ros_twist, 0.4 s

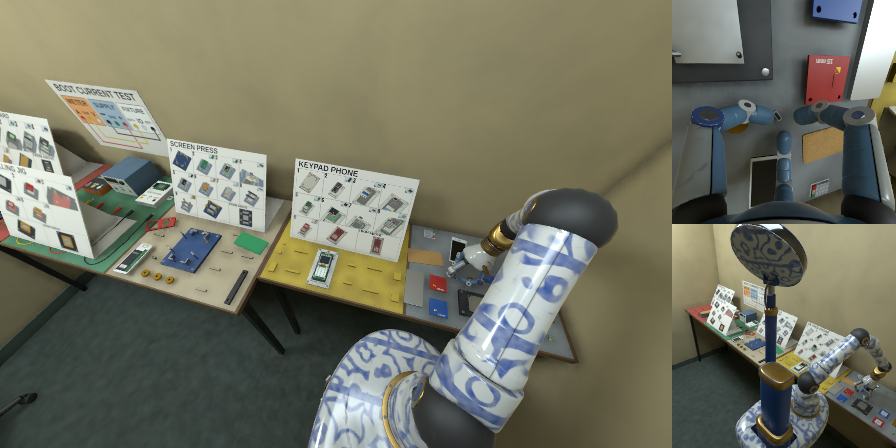R 474 -124 16, -19 29 -94, 48 86 17, 25, tips 0 -21 132, 18 10 133, -18 10 133. Base. Camera 14 171 727, 62 17 -77, 27 -96 0

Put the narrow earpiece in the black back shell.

twist: {linear: {x: -0.011, y: 0.006, z: -0.032}, angular: {x: 0.00, y: 0.00, z: -0.02}}
gripper: {position: 0.026}
thumb: {thumb_x: 0.000, thumb_y: 0.000, thumb_z: 0.000}
index: {index_x: 0.000, index_y: 0.000, index_z: 0.000}
middle: {middle_x: 0.000, middle_y: 0.000, middle_z: 0.000}
cmd_vel: {linear: {x: 0.000, y: 0.000}, angular: {z: 0.000}}
